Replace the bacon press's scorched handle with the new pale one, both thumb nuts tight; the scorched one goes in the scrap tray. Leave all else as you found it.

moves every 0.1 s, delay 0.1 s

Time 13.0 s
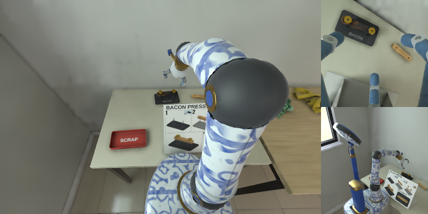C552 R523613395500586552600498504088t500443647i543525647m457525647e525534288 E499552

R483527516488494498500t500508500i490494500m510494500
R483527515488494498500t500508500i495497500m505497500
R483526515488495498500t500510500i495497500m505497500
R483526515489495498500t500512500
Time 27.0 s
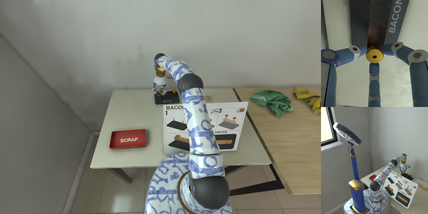C552 R502662415500600500460500408030t500477646i519511646m480511646e529581341 E499552

R500500500499555500500t500499500i502501500m499500500
R500500500500555500500m499501500
R500500500500555500500t500499500
R500500500499554500500
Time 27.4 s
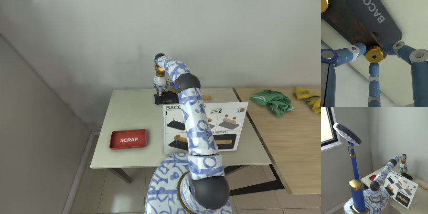C552 R502662415500600500403500474033t500476646i521512646m479512646e525580340 E499552

R500500500499555500500
R500500500499555500500
R500500499500554500500
R500500499500554500500
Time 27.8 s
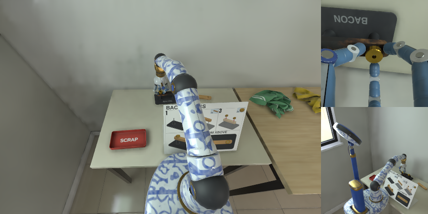C552 R502662415500600500410500543033t500475646i522512646m479512646e523580339 E499552

R500499500500555500500
R500500500499555500500
R500500500499555500500
R500500500500555500500
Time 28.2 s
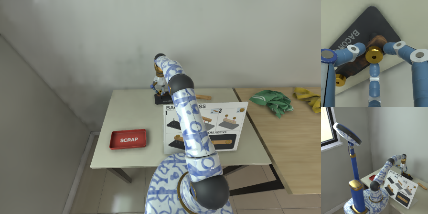C552 R502662415500600500477500597033t500475646i522512646m479512646e519580338 E499552

R500500500500555500500
R500500499500554500500
R501500500500554500500
R500500500500555500500
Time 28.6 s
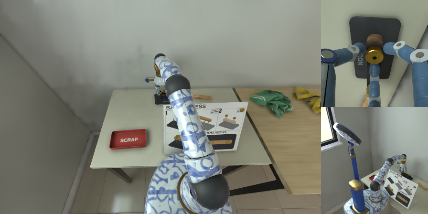C552 R502662415500600500554500584033t500475646i522512646m479512646e515580337 E499552

R500500500500555500500
R500500500500552500500
R501500500500533500500
R500500500
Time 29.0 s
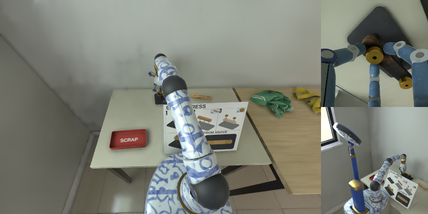C552 R502662415500600500595500531033t500475646i522512646m479512646e513581337 E499552

hold
hold
Rt500502500i498499500m502499500
R500499500500499501500t500504500i496498500m504498500
R500499500500498501500t500504500
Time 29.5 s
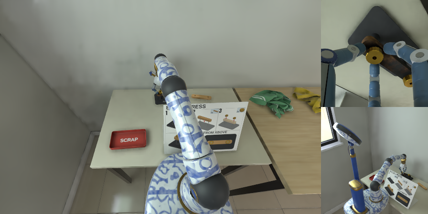C552 R502662415500600500595500530032t500476646i521512646m480512646e513581337 E499552

R501500500500495500500t500504500i496498500m504498500
R500500500500488500500t500501499i498499499m502499499
R500500500500479500500t500504498i494497497m506496497
R500500500500465500500t500507497i491494495m510494495
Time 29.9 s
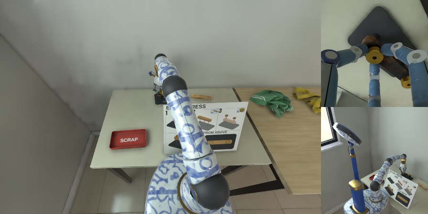C552 R502662415500600500592500538025t500480646i518510646m482510647e513581337 E499552

R500499500501452500500t500508497m511495495
R500499500501446500500i491493496m512495495
R500499500500446500500t500508497i490492495m513495494
R500499500500445500500t500509496i489492494m514494493
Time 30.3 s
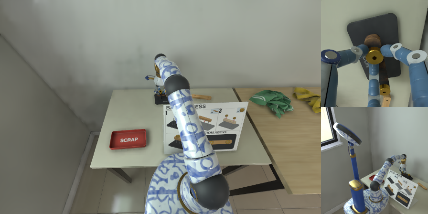C552 R502662415500600500543500590022t500481646i516510645m483509646e517580338 E499552

R500499500501445500500
R500498500501445500500
R500498500500446500500i489492494
R500499500500445500500
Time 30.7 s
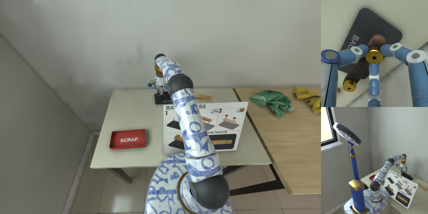C552 R502662415500600500475500597022t500481646i516510645m483509646e519580338 E499552

R500498500501445500500
R500498500501446500500
R500498500500446500500
R500498500500445500500
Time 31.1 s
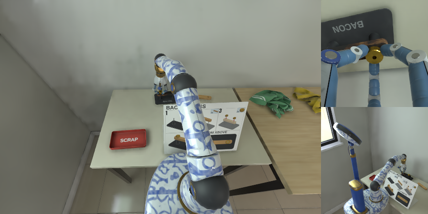C552 R502662415500600500409500540022t500481646i517509646m483509646e523580339 E499552

R500498500501445500500
R500498500501445500500
R500498500501445500500
R500498500501445500500
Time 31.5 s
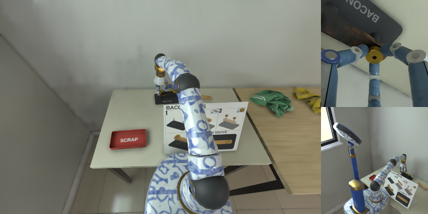C552 R502662415500600500404500472022t500481646i517509646m484509646e526581340 E499552

R500498500501445500500
R500498500500445500500
R501498500500445500500
R501498500501445500500
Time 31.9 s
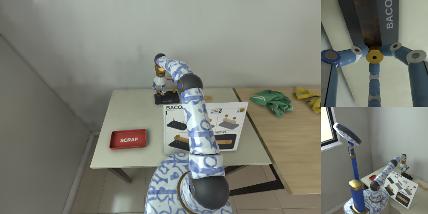C552 R502662415500600500454500411022t500481646i517509646m484509646e529582341 E499552

R501498500501449500500
R500498500500468500500
R500498500500488500500
hold
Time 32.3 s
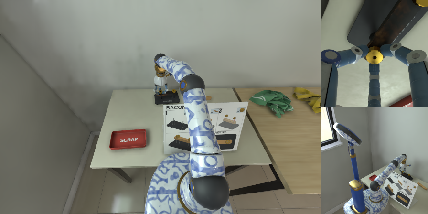C552 R502662415500600500521500402022t500481645i517510646m484509646e531583341 E499552

hold
Rt500507497i491493495m510496495
R501498500500503501500t500502499i497498499m504499499
R501498500500512501500t500499500i501500500m499500500
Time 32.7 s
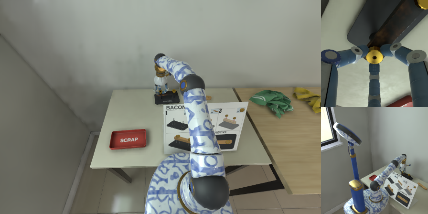C552 R502662415500600500520500402023t500481646i517510646m483510646e531583341 E499552

R500498500500523500500t500499500i501501500m499500500
R500499500500538500500t500498500i502501500m499500499
R500500500499549500500t500498500m499500499
R500500499499553500500i501501500
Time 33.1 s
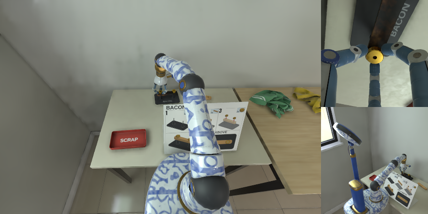C552 R502662416500600500469500405028t500479646i519510646m481511646e529582341 E499552

R499500499499554500500m499500500
R499500499499555500500
R500500500499555500500t500499500i501501500
R500500500499555500500t500498500m498501500
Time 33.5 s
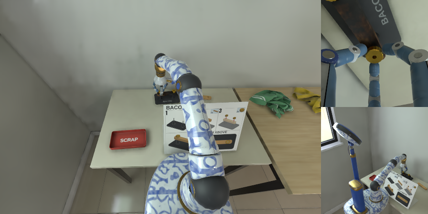C552 R502662415500600500411500455029t500477646i520511646m480511646e526581340 E499552

R500500500500555500500i501501500
R500500500500555500500t500498501m498501501
R500499500499555500500
R500499500499555500500
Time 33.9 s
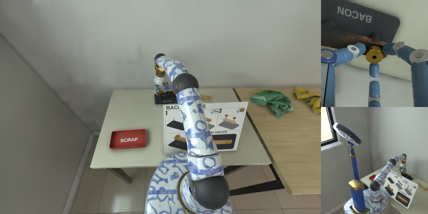C552 R502662416500600500406500534033t500475647i521512646m478512647e523580339 E499552

R500500500499554500500i501500500
R500500500500554500500
R500500499500555500500
R500500499499555500500
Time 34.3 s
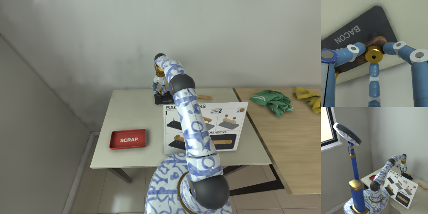C552 R502662415500600500458500591034t500475647i522512646m478512647e520580338 E499552

R500500500499555500500
R501500500500555500500
R501500500500554500500
R500500500500555500500
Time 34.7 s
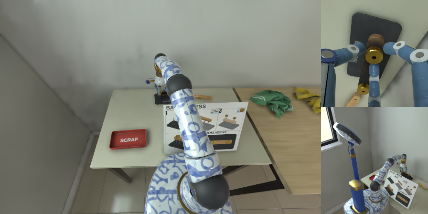C552 R502662416500600500537500593034t500475647i522512646m478512647e517580338 E499552

R500500500499554500500
R500500500499555500500
R500500500500551500500
R500500500500532500500
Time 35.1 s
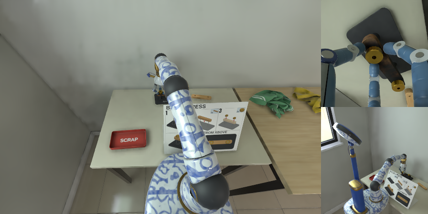C552 R502662416500600500588500548034t500475647i522512646m478512647e515581338 E499552

R500499499500512500500
hold
R500500500
Rt500503500i498499500m503499500
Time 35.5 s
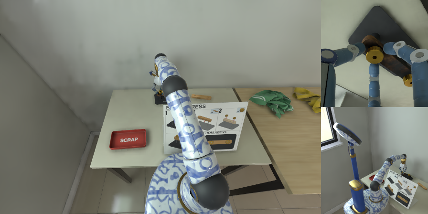C552 R502662415500600500596500530034t500475647i522512646m478512647e513581337 E499552

R500500500500499500500t500505500i496498500m505498500
Rt500505500m505497500
R500500500500498500500t500504500i496498500m504498500
R500500500500495500500t500503499i498499499m503498498
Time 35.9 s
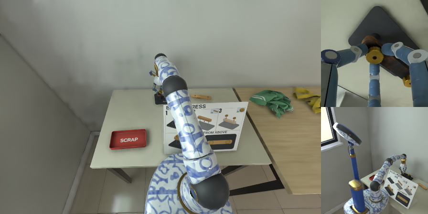C552 R502662415500600500595500531026t500479647i519510646m482511647e514581337 E499552

R500500500500488500500t500506497i494497497m508496496
R500500500500479500500t500508496i491495495m511494494
R500499500501465500500i491494496
R500499500501452500500
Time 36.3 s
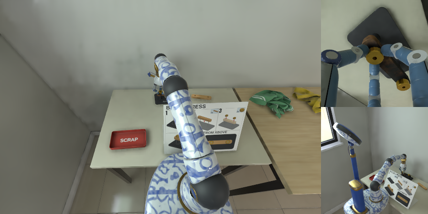C552 R502662415500600500581500559023t500481646i517510645m483510646e515581337 E499552

R500498500501447500500t500508496i490493495m512494494
R500498500500445500500t500509496i489493494m514493493
R500498500500445500500t500511495i488492493m515492492
R500498500500445500500
